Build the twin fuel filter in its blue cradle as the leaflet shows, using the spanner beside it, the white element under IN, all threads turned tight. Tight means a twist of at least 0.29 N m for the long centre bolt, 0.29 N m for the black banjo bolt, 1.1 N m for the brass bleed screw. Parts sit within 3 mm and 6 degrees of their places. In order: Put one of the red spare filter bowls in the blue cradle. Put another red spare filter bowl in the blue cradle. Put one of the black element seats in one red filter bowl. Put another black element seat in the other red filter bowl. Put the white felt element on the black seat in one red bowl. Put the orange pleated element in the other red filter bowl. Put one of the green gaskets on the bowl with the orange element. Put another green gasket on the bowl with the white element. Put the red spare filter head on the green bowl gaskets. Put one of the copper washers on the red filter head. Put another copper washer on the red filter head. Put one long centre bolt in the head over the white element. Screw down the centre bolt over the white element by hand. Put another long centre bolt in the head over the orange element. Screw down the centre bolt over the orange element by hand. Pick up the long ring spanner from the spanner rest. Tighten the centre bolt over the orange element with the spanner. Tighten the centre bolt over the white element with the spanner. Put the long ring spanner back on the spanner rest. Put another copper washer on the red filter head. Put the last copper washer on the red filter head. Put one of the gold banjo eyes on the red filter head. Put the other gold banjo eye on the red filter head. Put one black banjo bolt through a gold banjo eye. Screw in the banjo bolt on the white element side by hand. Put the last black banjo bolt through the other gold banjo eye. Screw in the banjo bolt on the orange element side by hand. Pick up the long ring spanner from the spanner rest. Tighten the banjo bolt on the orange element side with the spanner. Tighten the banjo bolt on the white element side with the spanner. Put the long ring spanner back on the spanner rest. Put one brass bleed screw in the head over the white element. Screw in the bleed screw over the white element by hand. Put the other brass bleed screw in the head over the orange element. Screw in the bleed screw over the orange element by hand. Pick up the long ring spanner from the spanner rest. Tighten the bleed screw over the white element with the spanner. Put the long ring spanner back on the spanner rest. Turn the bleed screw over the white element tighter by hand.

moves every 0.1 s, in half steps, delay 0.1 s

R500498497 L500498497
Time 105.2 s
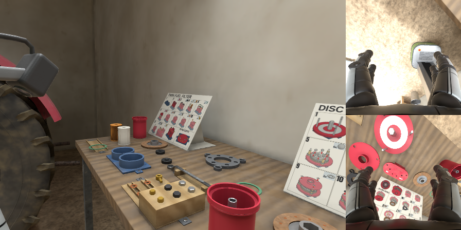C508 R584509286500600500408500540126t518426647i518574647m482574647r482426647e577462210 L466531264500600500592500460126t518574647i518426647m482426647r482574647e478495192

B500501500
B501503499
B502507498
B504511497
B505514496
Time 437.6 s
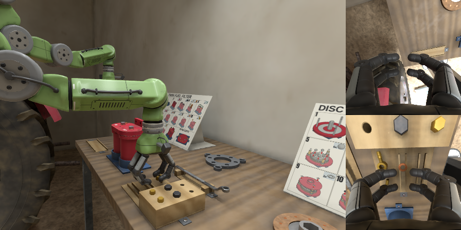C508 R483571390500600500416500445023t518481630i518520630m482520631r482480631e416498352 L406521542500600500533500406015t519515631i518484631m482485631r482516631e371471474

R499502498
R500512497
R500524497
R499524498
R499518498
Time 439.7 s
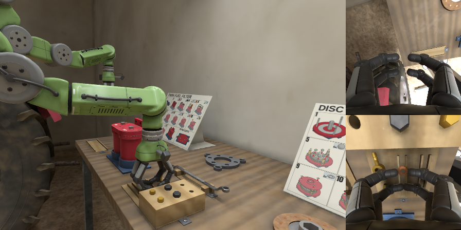C508 R483576390500600500416500445015t518484631i518515631m482506630r482494630e417499353 L406521542500600500533500406015t519515631i518484631m482485631r482516631e371471474

Ri500494497m500495497r500505497
hold
Ri500493497
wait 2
R499494498
R499488498
R500478497
R499468498500502500500
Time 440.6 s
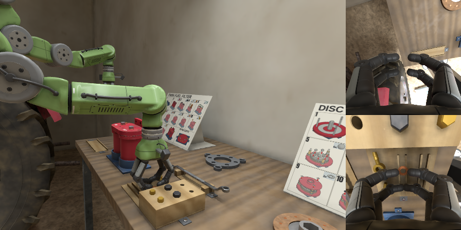C508 R483574390500600500416500445015t518485631i518515631m482506630r482494630e416499352 L406521542500600500533500406015t519515631i518484631m482485631r482516631e371471474

R498440504500512500500
R495416514500528500500
R492414523500548500500
R488428531501564502500
R488442534500572503500
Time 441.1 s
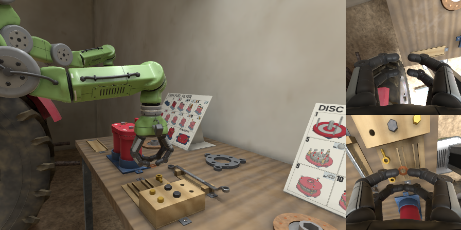C508 R482556394501600501403501474015t518485631i518515631m482506630r482494630e416496353 L406521542500600500533500406015t519515631i518484631m482485631r482516631e371471474

R488454537498574501500
R488464537500574500500
R486470535501574502500
R488472534501574502500
R488476534501574502500
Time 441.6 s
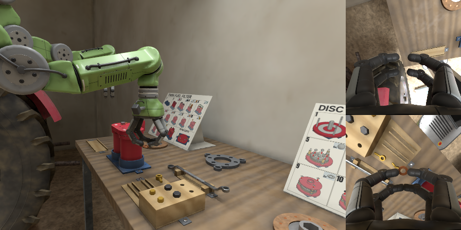C508 R479546404500600500409500541015t518485631i518515631m482506630r482494630e418495357 L406521542500600500533500406015t519515631i518484631m482485631r482516631e371471474

R486478535500574500500
R486480535500574500500
R488480534501574502500
R488482534501574502500
R488482534500574500500
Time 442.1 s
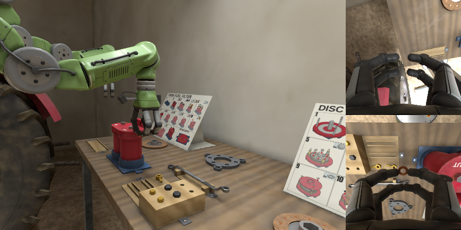C508 R476541414500600500455500589015t518485631i518515631m482506630r482494630e420495362 L406521542500600500533500406015t519515631i518484631m482485631r482516631e371471474

R486484535501574502500
R486484535501574502500
R487484532500572500500
R487486532500572500500
R488488534501574502500
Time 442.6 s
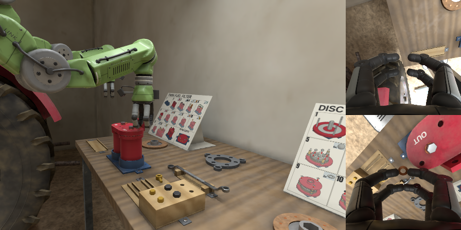C508 R472538424500600500520500598015t518485631i518515631m482506630r482494630e422495368 L406521542500600500533500406015t519515631i518484631m482485631r482516631e371471474

R490500533501572502500
R489508528500564500500
R492508516502538499500
R496502505502514499500
hold
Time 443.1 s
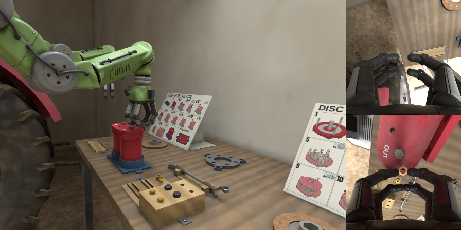C508 R470539430500600500560500580015t518485631i518515631m482506630r482494630e423495372 L406521542500600499533500406015t519515631i518484631m482485631r482516631e371471474

hold
R499508496
R499518496
R499520496
R500514497
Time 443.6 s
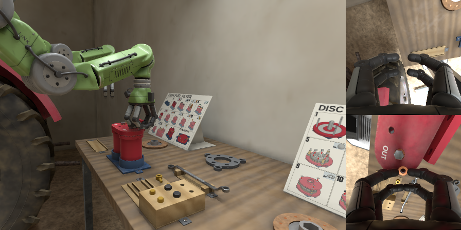C508 R470542430500600500560500580015t518485631i518515631m482506630r482494630e423496371 L406521542500600500533500406015t519515631i518484631m482485631r482516631e371471474

hold
hold
hold
Rt500504498i500495498m500497498r500503498
Rt500501499i500498499m500499499r500501499
Rt500499500i500501500m500501500r500499500
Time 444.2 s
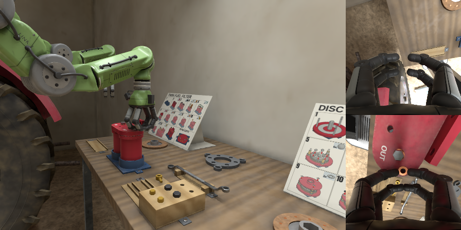C508 R470542430500600500560500580015t518485631i518515631m482506630r482494630e423497371 L406521542500600500533500406015t519515631i518484631m482485631r482516631e371471474

Rt500498500m500501500r500499500
Rt500497500i500503500m500502500r500498500
Rt500495500i500506500m500510500r500490500
Rt500498500i500504500m500510501r500490501
Ri500501500m500509501r500491501
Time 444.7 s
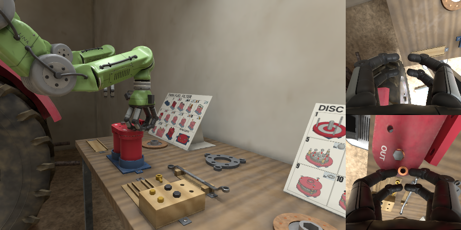C508 R470542430500600500560500580024t518480631i518520631m482514630r482486630e423497371 L406521542500600499533500406015t519515631i518484631m482485631r482516631e371471474

hold
hold
Rt500501500i500499500
R499492496
R499484496
R499470498
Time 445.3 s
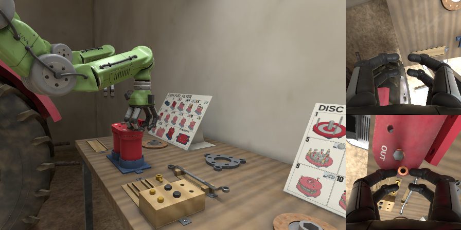C508 R470541430500600500560500580021t518482631i518519631m482518631r482482631e423496371 L406521542500600499533500406015t519515631i518484631m482485631r482516631e371471474

R499464498
R499472498
hold
R499498496
hold
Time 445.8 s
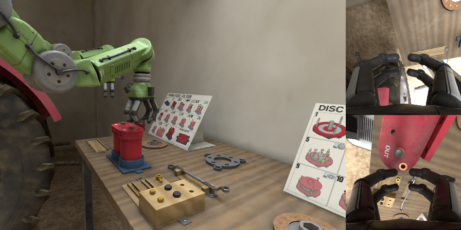C508 R470536430500600500560500580021t518482631i518519631m482518631r482482631e423495372 L406521542500600499533500406015t519515631i518484631m482485631r482516631e371471474

R504502492500502500500t500499500i500501500m500501500r500499500
R520516470500512500500
R538534444500520500500t500498500m500502500r500498500
R549544431500524500500i500501500
R550546430500526500500i500501500m500502500r500498500
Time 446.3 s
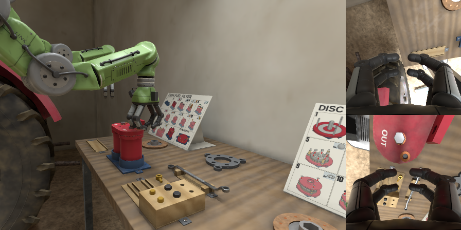C508 R477542421500600500569500573023t518480631i518520631m482520631r482480631e424497367 L406521542500600499533500406015t519515631i518484631m482485631r482516631e371471474

R547548435500524500500i500501500
R541552442500522500500t500499500i500501500
R535556449500518497500
R528560457500516497500
R520562467499512498500
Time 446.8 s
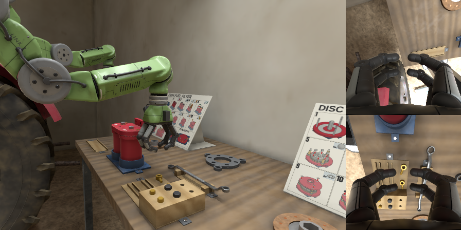C508 R487557407499600500581500558026t518479631i518521631m482521631r482479631e425501361 L406521542500600500533500406015t519515631i518484631m482485631r482516631e371471474

R515564476499508498500
R508566484502504499500
R504560492502502499500
R501536494
hold
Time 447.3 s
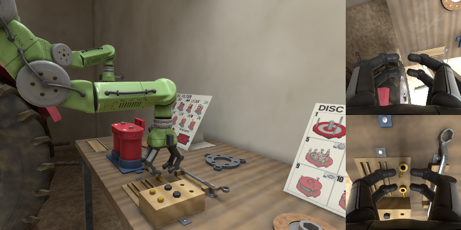C508 R490572403499600500584501555026t518479631i518521631m482521631r482479631e426502361 L406521542500600500533500406015t519515631i518484631m482485631r482516631e371471474

hold
R499498498
R499502498
R498514501500504500500
R497524502500508500500
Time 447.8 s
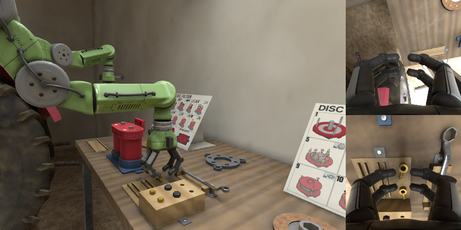C508 R490573403500600500584500554026t518479631i518521631m482521631r482479631e426502361 L406521542500600500533500406015t519515631i518484631m482485631r482516631e371471474

R497524500500508500500
R498518497
R499508498
hold
hold
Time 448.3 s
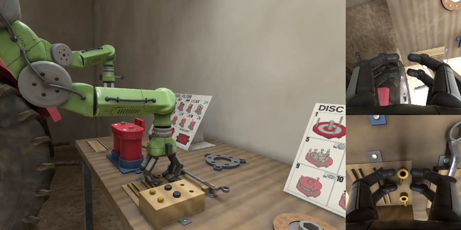C508 R490577404500600500586500551026t518479631i518521631m482521631r482479631e426502361 L406521542500600500533500406015t519515631i518484631m482485631r482516631e371471474

Rt500504500i500497500m500497500r500503500
Rt500506500i500495500m500495500r500505500
Ri500495500m500495500r500505500
Rt500504500i500495500m500495500r500505500
Rt500498500i500500499m500495500r500505500
Ri500500499m500495499r500506499
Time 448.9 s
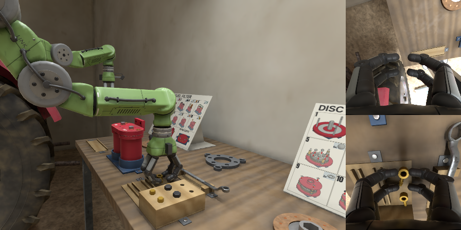C508 R490577404500600500586500551018t518484632i518518632m482515631r482484631e426502361 L406521542500600500533500406015t519515631i518484631m482485631r482516631e371471474

Rm500495500r500500499
Rm500495500r500498500
Rm500495500
Rm500495500
Rt500502500i500499500m500499500r500501500
